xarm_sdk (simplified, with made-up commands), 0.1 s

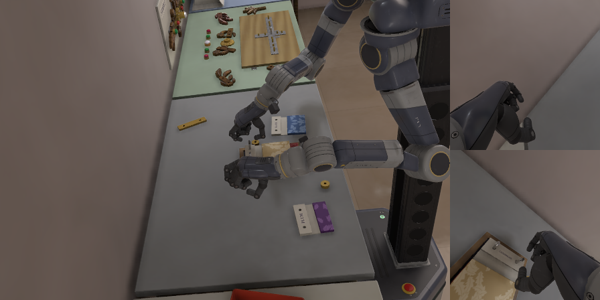R 440 2 61, 0 0 -100, 100 0 0, 21, tips 17 23 106, 16 75 107, 7 44 74, -10 40 66, -21 39 59. L 469 347 163, 54 4 -84, -82 27 -51, 22, tips 16 -21 107, 17 -72 108, 6 -44 74, -10 -40 66, -22 -39 60. Base. Camera 390 1211 944, 9 -80 -60, -99 -1 -14
right.set_servo_cartesian([440.4, 1.5, 61.3, 179.7, 0.1, 90.2])
right.set_gripper_position(189)
right.move_thumb(16.8, 22.8, 106.3)
right.move_index(16.3, 74.6, 107.2)
right.move_middle(6.5, 43.7, 73.8)
right.move_ring(-9.8, 40.4, 66.4)
right.move_little(-21.4, 38.9, 59.4)
left.set_servo_cartesian([469.5, 346.9, 163.3, -148.8, 10.5, -102.3])
left.set_gripper_position(191)
left.move_thumb(16.3, -21.4, 106.8)
left.move_index(16.5, -72.2, 107.9)
left.move_middle(6.2, -43.8, 74.0)
left.move_ring(-9.8, -40.4, 66.1)
left.move_little(-21.6, -38.8, 59.8)
base.move(0.0, 0.0, 0.0)

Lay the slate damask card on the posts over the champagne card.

right.set_servo_cartesian([430.9, -12.5, 97.1, 178.0, -0.5, 90.0])
right.set_gripper_position(187)
right.move_thumb(16.6, 21.7, 106.5)
right.move_index(16.4, 72.4, 107.5)
right.move_middle(6.5, 44.0, 74.4)
right.move_ring(-9.8, 40.4, 66.6)
right.move_little(-21.2, 38.8, 59.1)
left.set_servo_cartesian([469.7, 347.2, 163.3, -148.8, 10.5, -102.3])
left.set_gripper_position(193)
left.move_thumb(16.2, -21.3, 106.8)
left.move_index(16.2, -72.2, 107.9)
left.move_middle(6.3, -44.0, 73.7)
left.move_ring(-9.9, -40.7, 65.5)
left.move_little(-21.4, -38.7, 59.9)
base.move(-0.1, 0.0, 0.0)
